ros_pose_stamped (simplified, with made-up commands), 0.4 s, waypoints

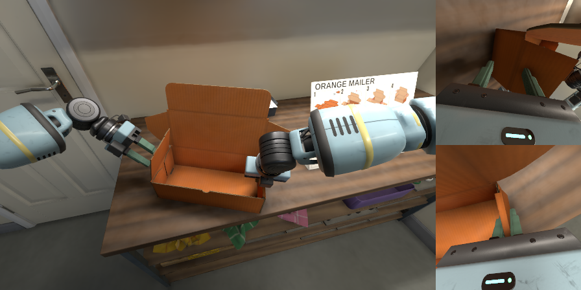R 520 -122 862, 34 -5 -94, -13 -99 1, 9. L 545 222 918, -9 -71 -70, -8 -70 71, 62. Base. Camera 194 3 1319, 72 3 -69, 4 -100 0
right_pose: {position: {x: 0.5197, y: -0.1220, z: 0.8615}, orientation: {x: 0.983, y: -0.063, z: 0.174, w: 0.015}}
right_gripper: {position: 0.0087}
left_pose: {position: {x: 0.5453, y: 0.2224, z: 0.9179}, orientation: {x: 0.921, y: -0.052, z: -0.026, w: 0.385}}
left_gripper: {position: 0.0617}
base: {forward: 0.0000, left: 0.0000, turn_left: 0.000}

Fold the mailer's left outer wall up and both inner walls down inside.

right_pose: {position: {x: 0.5195, y: -0.1220, z: 0.8607}, orientation: {x: 0.983, y: -0.062, z: 0.171, w: 0.020}}
right_gripper: {position: 0.0000}
left_pose: {position: {x: 0.5445, y: 0.2174, z: 0.9168}, orientation: {x: 0.919, y: -0.052, z: -0.025, w: 0.389}}
left_gripper: {position: 0.0620}
